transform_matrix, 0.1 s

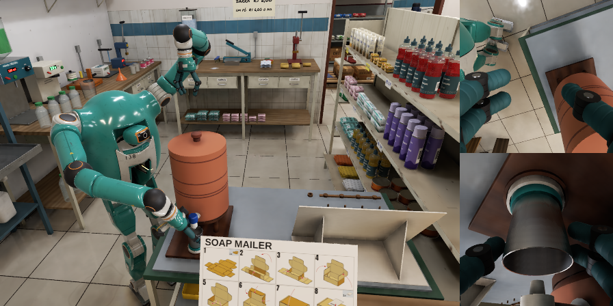R 642 -102 889, 14 48 -87, -97 25 -1, 56, tips 0 -37 145, 12 36 146, -12 36 147. L 316 196 1291, 0 0 -100, 97 25 0, 46, tips 0 32 146, 12 -31 147, -12 -31 146. Base. Camera 1331 -601 1666, -62 63 -47, 73 69 -4
right matrix: -0.212 -0.968 0.138 0.642 -0.841 0.252 0.479 -0.102 -0.498 -0.014 -0.867 0.889; gripper: 0.056; thumb: 0.000 -0.037 0.145; index: 0.012 0.036 0.146; middle: -0.012 0.036 0.147
left matrix: -0.247 0.969 -0.003 0.316 0.969 0.247 0.004 0.196 0.005 -0.002 -1.000 1.291; gripper: 0.046; thumb: 0.000 0.032 0.146; index: 0.012 -0.031 0.147; middle: -0.012 -0.031 0.146
base: 0.000 0.000 0.000

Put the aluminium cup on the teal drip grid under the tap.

right matrix: -0.212 -0.967 0.138 0.642 -0.840 0.253 0.481 -0.102 -0.500 -0.014 -0.866 0.890; gripper: 0.062; thumb: 0.000 -0.040 0.145; index: 0.012 0.038 0.146; middle: -0.012 0.039 0.147
